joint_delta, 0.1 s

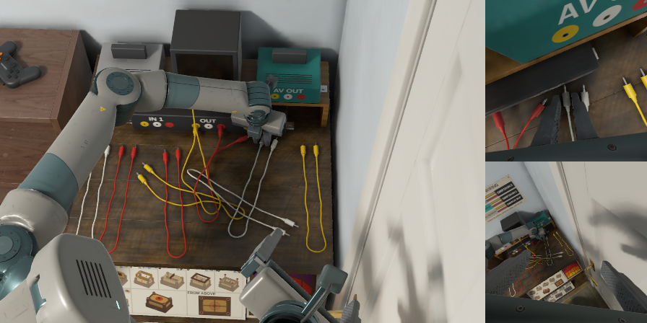R joints 35 137 31 125 -30 64 -127, 305 -222 677, 66 30 -69, 5 -93 -36, 128. L joints 85 27 -110 65 -100 61 -113, 794 275 16, 24 11 -97, 40 -92 0, 20. Torso joints 787. Base. Camera -41 -419 1527, 41 38 -83, 66 -75 -1

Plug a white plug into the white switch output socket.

L500500500499500500500500 B500500500
